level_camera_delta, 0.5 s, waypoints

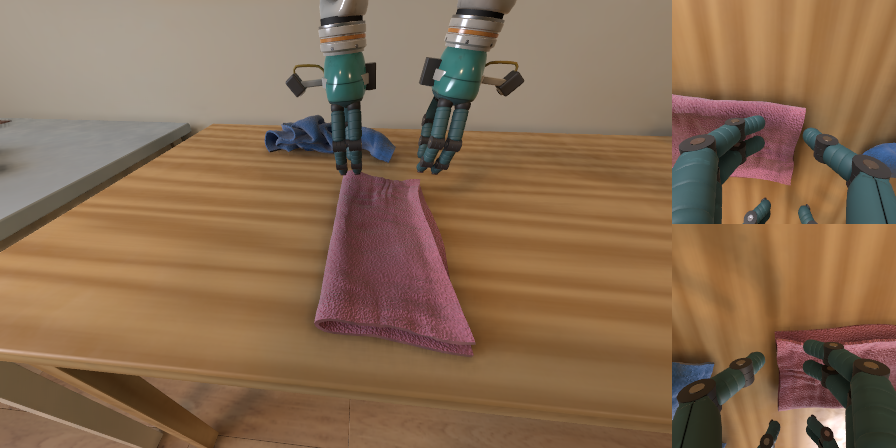R 152 161 378, -10 99 3, -9 2 -100, 38, tips 0 -28 146, 12 27 146, -12 27 147. L 25 167 383, 10 99 -1, 9 0 100, 38, tips 0 28 146, 12 -27 146, -12 -27 147. Base. Head 14 39. Camera 230, 0 63 78, 100 0 0

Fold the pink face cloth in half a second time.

R522500482500510500500t500501500i500500500m500500500 L523500494500510500501t500500500i500500500m500500500 B508474549 E500500
